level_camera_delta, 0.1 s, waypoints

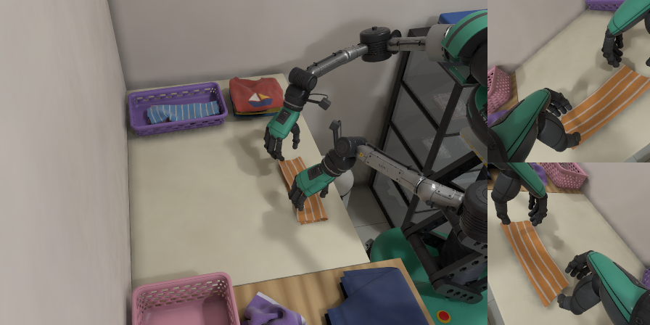R 132 949 1032, 19 98 3, -76 16 -63, 44, tips 14 17 124, 21 76 125, 4 76 125, -13 77 121, -28 79 109. L 183 952 855, 16 98 11, 98 -17 7, 47, tips 15 -16 124, 21 -78 125, 4 -78 126, -12 -78 122, -28 -81 110. Base. Camera 1772, 0 69 72, 100 0 0

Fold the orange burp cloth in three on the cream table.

R512498504503473502505t501498500i500503500m500503500r500502500l500503500 L518500511496492498506t500503500i500497500m500497500r500497500l500498500 B500500500
